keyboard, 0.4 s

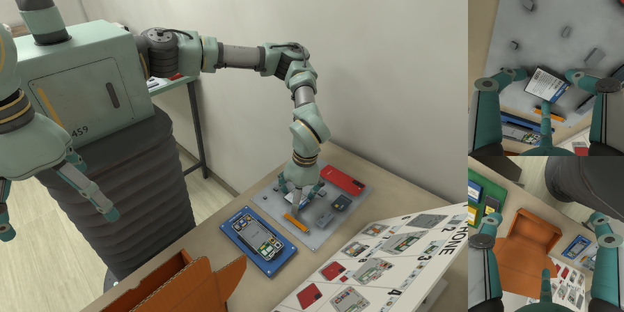R -273 310 255, 0 100 0, 75 0 67, 142, tips 0 -82 147, 71 41 147, -71 41 147. L 158 595 477, 0 100 0, 98 0 21, 70, tips 0 43 146, 38 -21 145, -37 -21 145. Base. Camera 608, -3 66 75, 100 4 0

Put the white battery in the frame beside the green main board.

R> d1 L> x26 thumb 0 -7 -7 index -5 2 -6 middle 5 2 -6
